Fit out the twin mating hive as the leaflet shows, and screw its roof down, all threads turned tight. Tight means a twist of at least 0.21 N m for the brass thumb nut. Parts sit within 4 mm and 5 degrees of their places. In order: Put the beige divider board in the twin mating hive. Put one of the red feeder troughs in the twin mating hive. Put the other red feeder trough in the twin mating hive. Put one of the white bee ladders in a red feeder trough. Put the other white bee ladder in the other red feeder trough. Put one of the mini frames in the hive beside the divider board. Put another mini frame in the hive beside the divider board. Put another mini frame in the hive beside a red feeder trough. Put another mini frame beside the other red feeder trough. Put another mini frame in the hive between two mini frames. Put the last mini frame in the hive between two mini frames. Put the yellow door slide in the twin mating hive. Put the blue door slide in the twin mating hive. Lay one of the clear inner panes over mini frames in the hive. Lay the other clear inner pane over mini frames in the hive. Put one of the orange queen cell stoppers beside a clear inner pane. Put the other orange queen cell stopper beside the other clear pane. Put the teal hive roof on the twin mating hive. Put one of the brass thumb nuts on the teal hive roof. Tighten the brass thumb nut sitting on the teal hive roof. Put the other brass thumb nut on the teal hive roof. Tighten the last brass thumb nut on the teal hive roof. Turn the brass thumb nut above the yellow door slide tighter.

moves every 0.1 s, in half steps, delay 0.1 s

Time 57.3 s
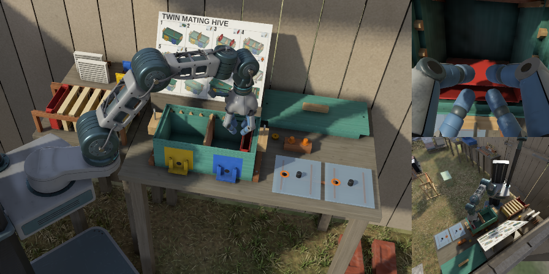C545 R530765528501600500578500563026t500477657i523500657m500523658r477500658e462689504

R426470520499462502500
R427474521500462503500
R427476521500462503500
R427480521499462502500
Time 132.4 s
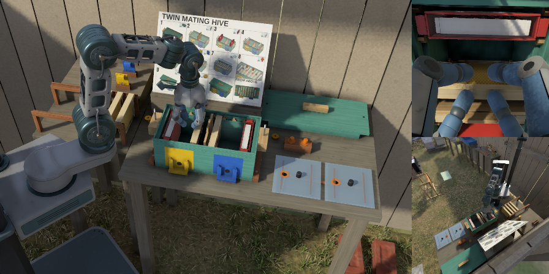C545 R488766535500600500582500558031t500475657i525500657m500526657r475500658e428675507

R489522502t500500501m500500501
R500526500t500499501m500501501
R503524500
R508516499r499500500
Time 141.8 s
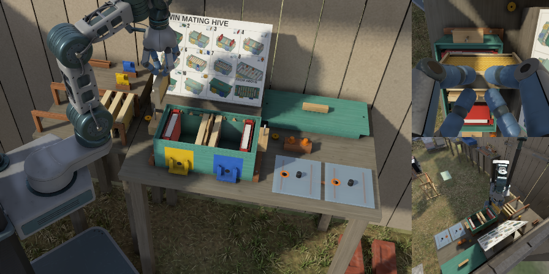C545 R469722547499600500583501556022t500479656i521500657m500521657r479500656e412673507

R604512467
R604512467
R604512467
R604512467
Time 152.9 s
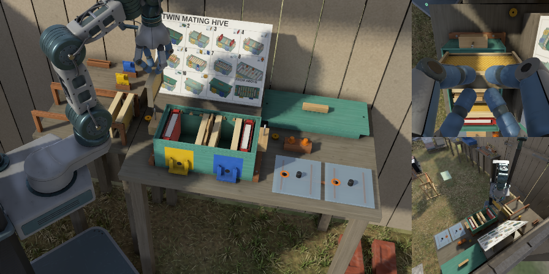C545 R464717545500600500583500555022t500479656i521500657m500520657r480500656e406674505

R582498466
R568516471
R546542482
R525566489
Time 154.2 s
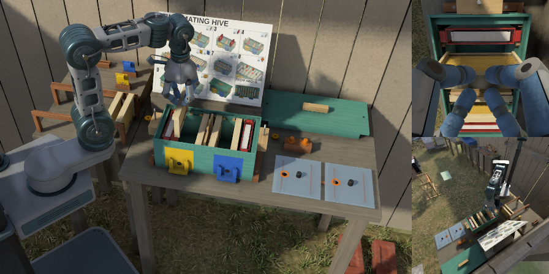C545 R482743537500600500583500555022t500479656i521500657m500520657r480500656e417673506

R500524500
R500548500r519500490
R500568500
R498578499t500514493i478500488m500478488r522500488
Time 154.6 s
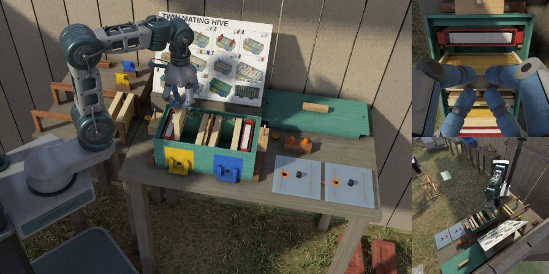C545 R482748537500600500583500555022t500479656i521500657m500520657r480500656e418674506

R498580499t500516491i475500486m500475485r524500486
R500572500t500518490i473500484m500473483r527500484
R500554500
R500536500m500472483
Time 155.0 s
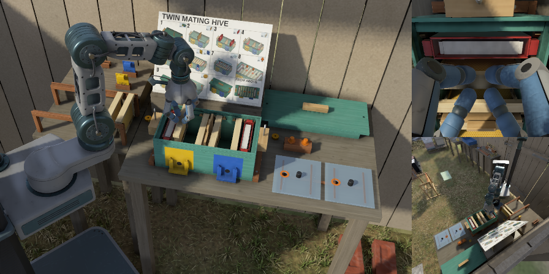C545 R482765537500600500583500555022t500479656i521500657m500520657r480500656e422674508

R500518500i472500484
Rt500516492i475500486m500475486r524500486
Rt500512494i481500490m500480489r519500490
hold
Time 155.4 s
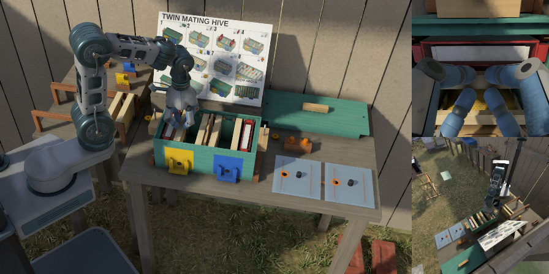C545 R482770537500600500583500555022t500479656i521500657m500520657r480500656e423674509

Rm500481489
Rt500507496i487500493m500487493r512500493
Rt500498499i499500498m500500498r500500498
Rt500492501i508500501m500509501r492500501
Rt500491502i509500501m500511501r490500502
hold
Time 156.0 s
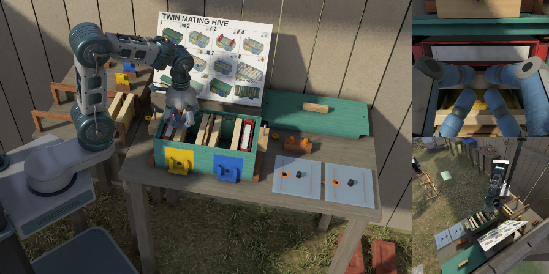C545 R482770537500600500583500555026t500476656i523500656m500522656r478500655e423674509

Rm500504501r496500501
Rm500501500
R498496499
R493476502
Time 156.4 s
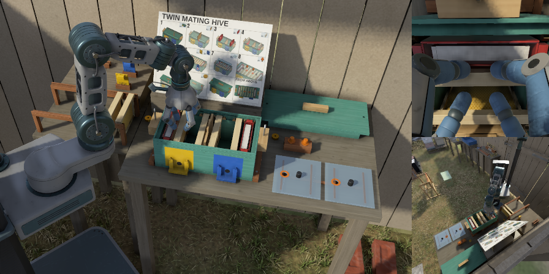C545 R482770537500600500583500555041t500470658i530500657m500530658r470500658e423674509

R482450507
R464430516
R447422525
R431428534
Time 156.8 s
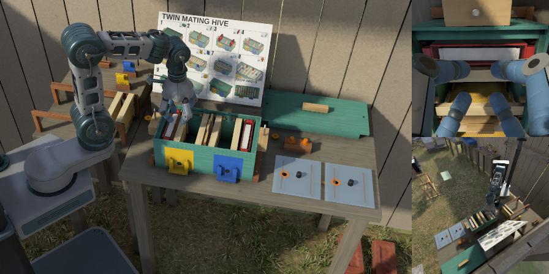C545 R478760538501600500583500555041t500470658i530500657m500530657r470500658e417673507

R417440538
R405468545500498503500
R399498547
R399522547
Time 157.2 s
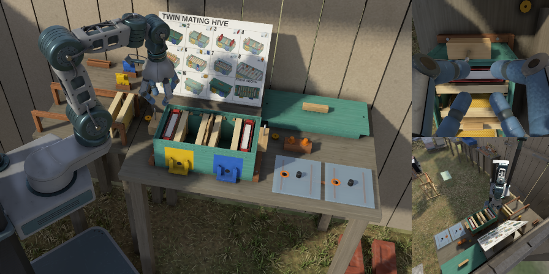C545 R461748547501600500583499556041t500470658i530500657m500530657r470500658e403674504

R401538544
R405548542
R408554541
R409554543
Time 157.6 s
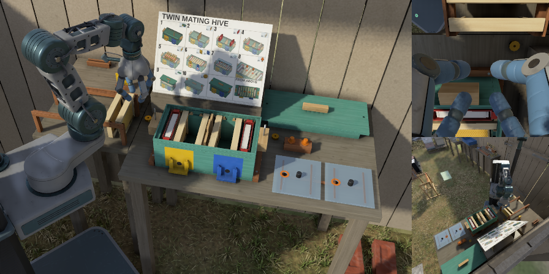C545 R440755556500600500583500556041t500470658i530500657m500530657r470500658e394676503

R412552542
R425544534
R444532526
R471518513
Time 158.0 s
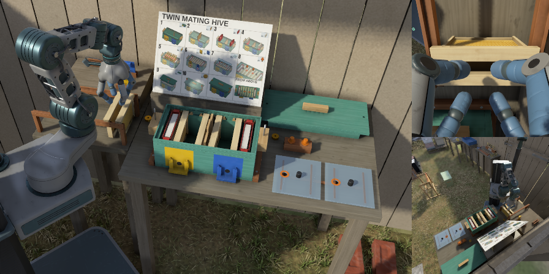C545 R422766565500600500583500556041t500470658i530500657m500530657r470500658e390675506

R490506503
hold
hold
R499514502
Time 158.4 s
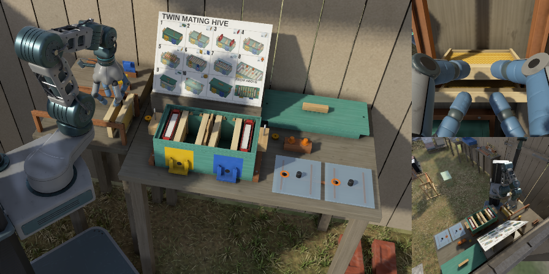C545 R418769567500600500583500556041t500470658i530500657m500530657r470500658e390675507

R499528502
R499532502
R500526500
R500514500
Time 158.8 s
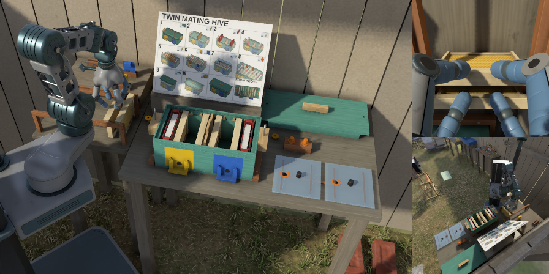C545 R418773567500600500583500556041t500470658i530500657m500530657r470500658e391675510

hold
hold
Rt500506500i495500500m500494500r505500500
Ri489500500m500489500
Rt500506500m500493500r505500500
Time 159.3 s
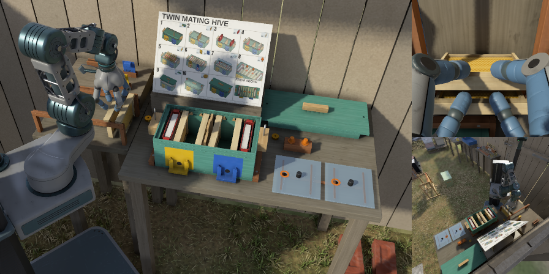C545 R418775567500600500583500556039t500471658i530500657m500529657r471500658e391674510

Rt500506500i495500500m500498500r505500500
Rt500500499i502500500m500501500r505500500
Rt500505497i491500496m500491496r508500496
R501500498t500507497i489500496m500488496r509500496
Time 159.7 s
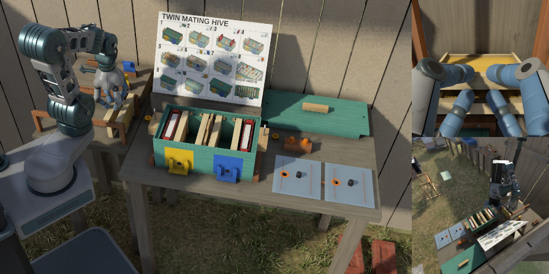C545 R418775567500600500583500556029t500477657i524500658m500524658r477500658e391674510

R500490500
R500478500i490500496m500491496r507500497
R500470500t500506497i489500495m500489495r509500496
R500472500t500507497i488500494m500488494r510500495
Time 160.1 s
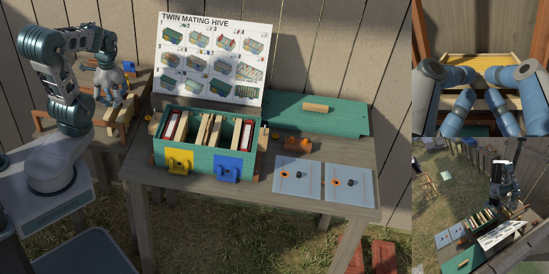C545 R418772567500600500583500556022t500480657i521500657m500521657r479500657e391675509

R500484500i487500494m500487494r511500495
Rt500508496i485500493m500486493r513500494
Rt500509496i484500493m500485493
Rt500510496i483500492m500483492r515500493
R500494500t500511495i482500491m500482491r516500492
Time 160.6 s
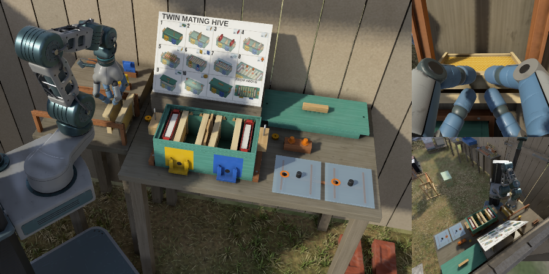C545 R418769567500600500583500556022t500480657i520500657m500521657r479500657e390675507

R500468500i481500490m500481490r517500491e486504492
R500436500
R500410500
R501396498498502499500t500513494i479500489m500479489r519500490
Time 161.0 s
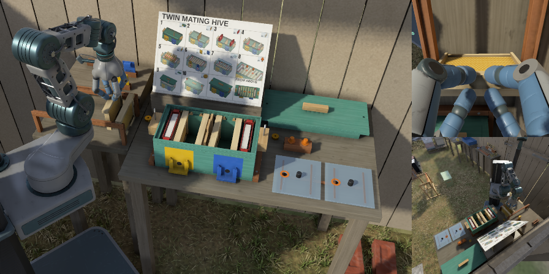C545 R418762567500600500583500556022t500480657i520500657m500521657r479500657e387676505

R501388498
R499386502
R500390503
R503394500t500512494i480500490m500480490r518500491
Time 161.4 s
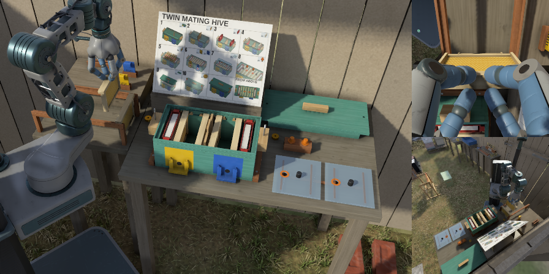C545 R418739567500600500583500555022t500480657i520500657m500521657r479500657e386677502

R510406497
R522422491
R543448485
R565472478
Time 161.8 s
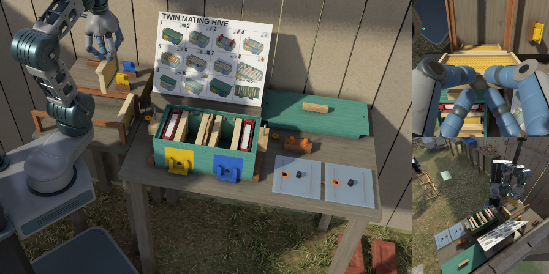C545 R420719566500600500583500555022t500480657i520500658m500521657r479500657e388676505

R584494470
R596508467
R603514464
R604516462
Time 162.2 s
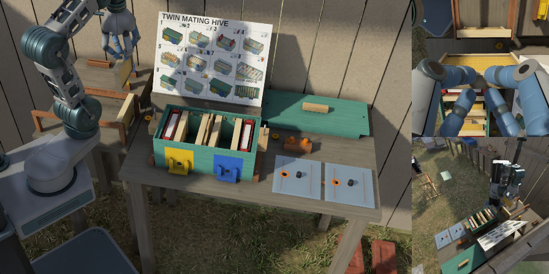C545 R437716561500600500583500555022t500480657i520500658m500521657r479500657e395675507

R604516462
R604514462
R606514464
R606516464501498498500
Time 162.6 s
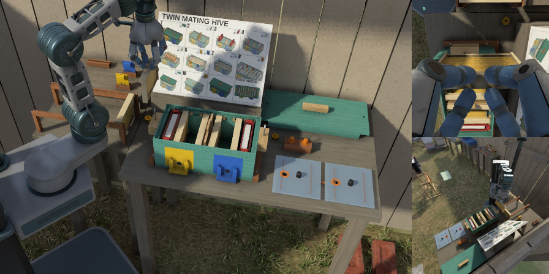C545 R459719552499600500583501555022t500480657i520500658m500521657r479500657e405674509

R606516461
R604514462
R606514464t500511494i481500490m500481490r517500491
R606516464
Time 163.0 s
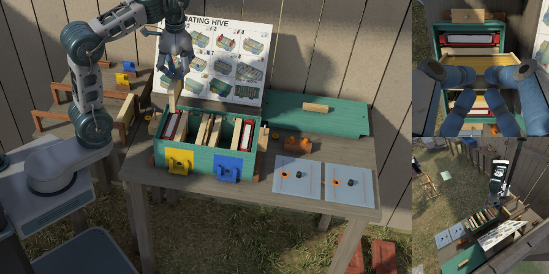C545 R481723544499600500583500556022t500480657i520500658m500521657r479500657e420674510

R604516462
R604516462t500512494i479500489m500480489r519500490
R599518466t500513494i478500488m500478488r520500490
R591524467
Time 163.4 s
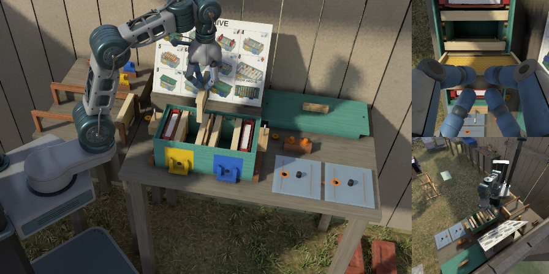C545 R504726536499600500583500556022t500480657i520500658m500521657r479500657e438678511

R573544474
R553562482
R528566493
R508556499
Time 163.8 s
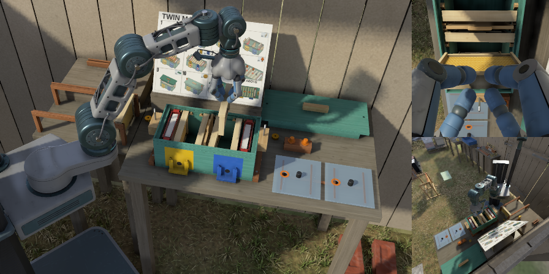C545 R520735530499600500583500556022t500480657i520500657m500521657r479500657e452684510

R499532502i479500489m500479489r519500490
R497510500
R498500499500500500500
R500500500
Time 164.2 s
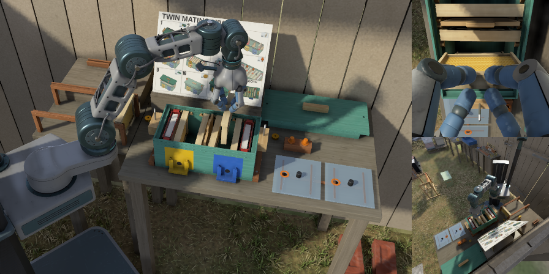C545 R521743530500600500583500556022t500480657i520500658m500521657r479500657e452683509

hold
hold
R499524502
R499550502
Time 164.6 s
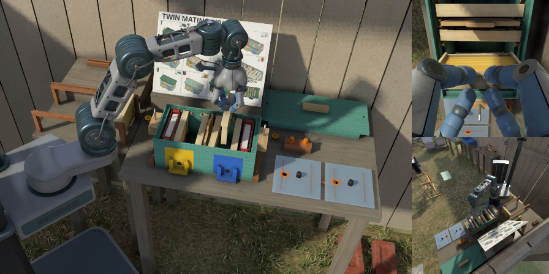C545 R521743529500600500583500556022t500480657i520500658m500521657r479500657e452684509

R499572502
R500580500
R500580500
R500574500
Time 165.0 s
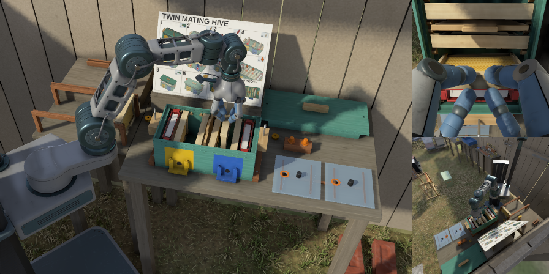C545 R521757530500600500583500556022t500480657i520500658m500521657r479500657e452684510

R500556500
R500536500
R500518500
hold
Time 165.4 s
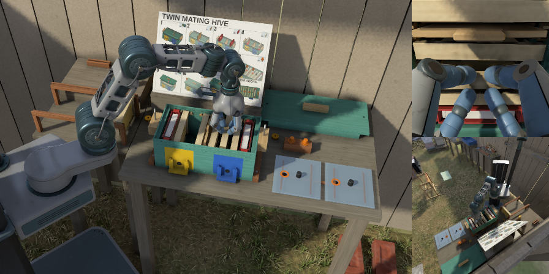C545 R521769530500600500583500556022t500480657i520500658m500521657r479500657e454685511

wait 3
Rt500512494i480500489m500480489r518500490
Rt500507497i487500493m500487493r512500494
Rt500498499i499500497m500499497r500500498
Rt500491501i509500500m500508500r492500501
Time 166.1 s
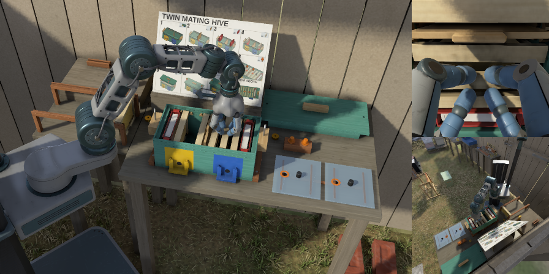C545 R521770530500600500583500556022t500480657i520500657m500521657r479500657e454685511

Rt500490501i510500500m500510500r490500501
Ri509500501m500509501
Ri504500501m500504501r496500501
hold
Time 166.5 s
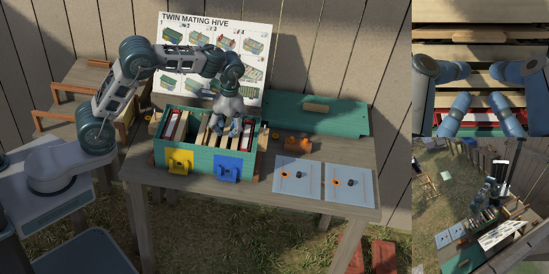C545 R521770530500600500583500556040t500470657i529500657m500529657r471500657e454685511

R498496499
R493476502
R484456505
R465440514
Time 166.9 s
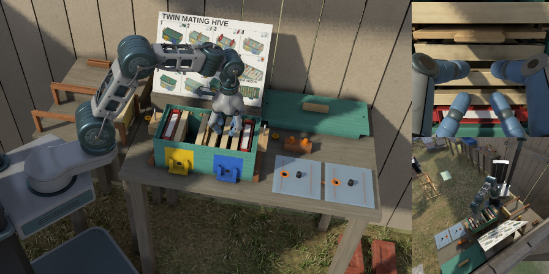C545 R520767530500600500583500556042t500469657i530500658m500530658r469500658e453685511

R446436520
R425446527
R412460532
R404472536
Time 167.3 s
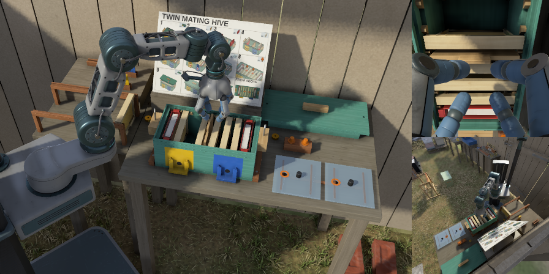C545 R507755535501600500583499556042t500469657i530500658m500530658r469500658e442679511

R401480537
R401484537
R401484537
R401484537
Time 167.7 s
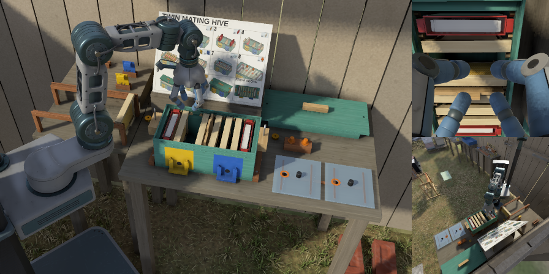C545 R486750543501600500583499556042t500469657i530500658m500530658r469500658e424674511

R401486537
R403492538
R403502538
R404518536
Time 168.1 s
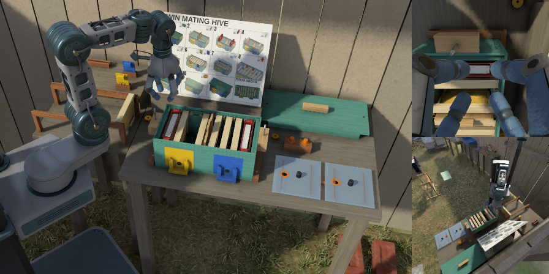C545 R465748551501600500583499556042t500469657i530500658m500530658r470500658e409674509

R408532534
R412546532
R416556530
R419558530
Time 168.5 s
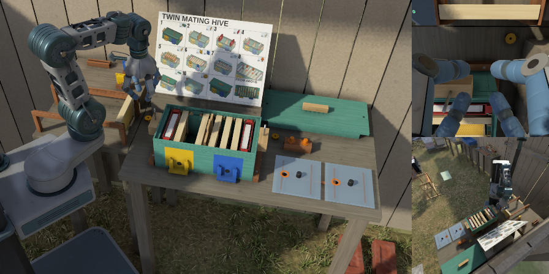C545 R446756559501600500583500556042t500469657i530500658m500530658r470500658e398674508

R424556529e472500512
R438546524
R453534517t500501500
R477518508
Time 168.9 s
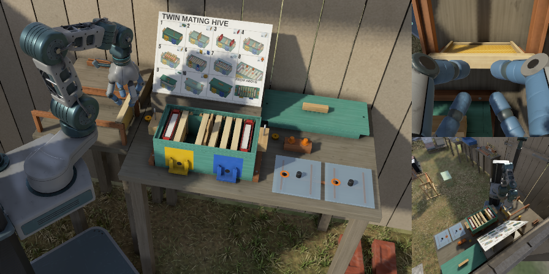C545 R431767564500600500583500556042t500469657i530500658m500530658r470500658e392675510

R493506502
hold
hold
R500514500
R499530502
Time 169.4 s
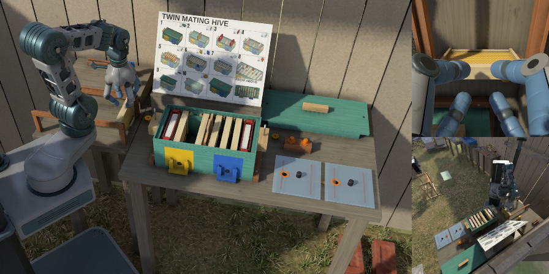C545 R429769565500600500583500556041t500470657i530500658m500530658r470500658e392674510

R499532502
R498524499
R500514497
hold
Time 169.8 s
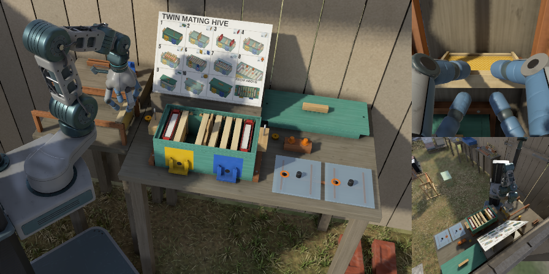C545 R429775565500600500583500556041t500470657i530500658m500530658r470500658e394674513

hold
hold
Rt500510500i489500500m500489500r511500500
Rt500507498i489500496m500489496r511500496
Rt500503500i496500500m500496500r504500500
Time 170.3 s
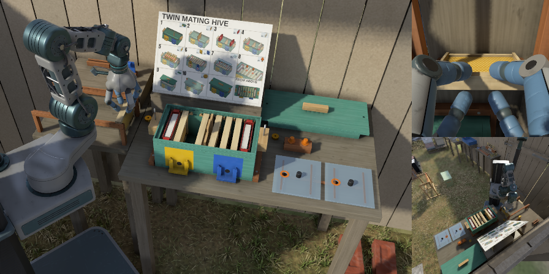C545 R429775565500600500583500556031t500475658i526500658m500526658r474500658e394674513

Rt500505498i492500497m500492497r508500497
R500494500i493500497m500493497r507500497
R500482500t500506498i492500497m500492497r508500497
R500472500t500505498i491500496m500492496r508500496
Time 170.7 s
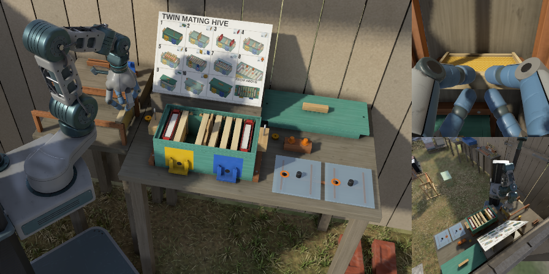C545 R429774565500600500583500556023t500479656i521500656m500521656r479500656e393674513

R500472500t500506498i490500496m500490496r509500496
R500478500t500507497i489500495m500489495r511500495
Ri488500494m500488494
Rt500508496i486500493m500487494r513500494
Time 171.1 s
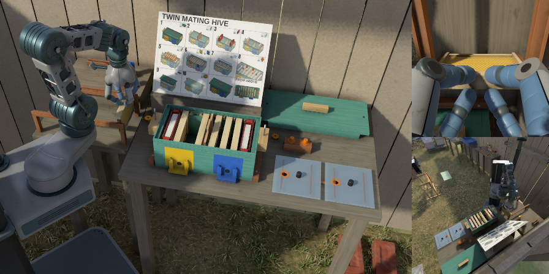C545 R429769565500600500583500556023t500479656i521500656m500521656r479500656e392674510

Rt500509496i485500493m500486493r514500493
Rt500510495i484500492m500484492r515500492
R500484500i483500492m500483492r516500492
R500456500t500511495i482500491m500482491r517500491
R500426500t500512494i481500490m500481490r519500490
